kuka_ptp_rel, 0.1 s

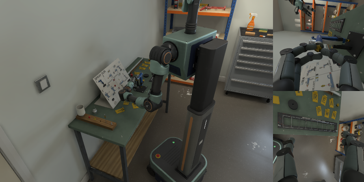R joints 7 40 123 28 -97 73, 509 -390 264, 48 -16 -86, 46 -79 40, 126, tips 0 -75 146, 12 74 147, -12 74 147. L joints -4 7 83 104 -69 -99, 476 71 165, 39 -92 4, -3 -5 -100, 2, tips 0 14 130, 12 -13 133, -12 3 126. Torso joints 792. Base. Camera -547 962 979, 62 -54 -57, -67 -74 -3

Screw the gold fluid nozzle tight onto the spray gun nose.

R: PTP_REL {A1 -0.04, A2 0.06, A3 0.04, A4 0.04, A5 0.02, A6 0.06}
L: PTP_REL {A1 0.05, A2 0.11, A3 0.32, A4 -0.39, A5 -0.22, A6 -11.00}
L: GRIP(0.0)
